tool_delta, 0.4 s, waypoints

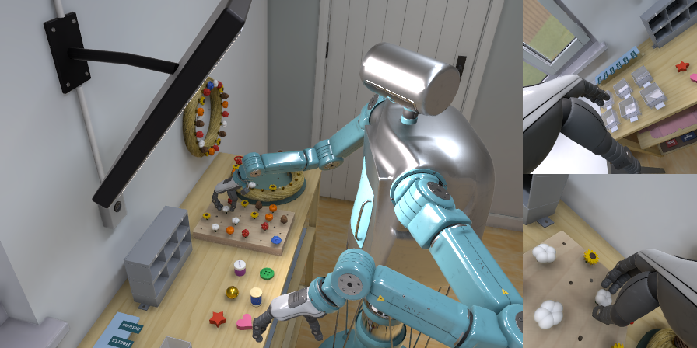R -137 996 1265, 0 100 0, -95 0 33, 31, tips 15 23 125, 24 69 125, 6 69 125. L 50 753 546, 0 100 0, 100 0 -7, 96, tips 15 12 123, 21 -106 124, 4 -106 125. Base. Camera 1026, 0 56 83, 100 1 0

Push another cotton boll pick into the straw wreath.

R499500498500500500489t500504499i500494500m500496500 L500500500 B500500500
